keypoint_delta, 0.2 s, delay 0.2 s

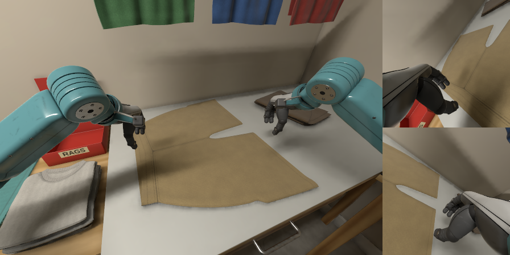R 266 283 419, 0 100 9, 3 -9 100, 45, tips 15 17 124, 21 77 125, 4 77 125. L -159 284 354, 0 100 9, -3 9 -100, 45, tips 15 -17 124, 21 -77 125, 4 -77 125. Base. Head -8 35. Camera 1237, 0 57 82, 100 0 0

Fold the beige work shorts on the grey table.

R500500500501501496501500505t500500500i500500500m500500500 L500500500500500505500501496t500500500i500500500m500500500 B522450550
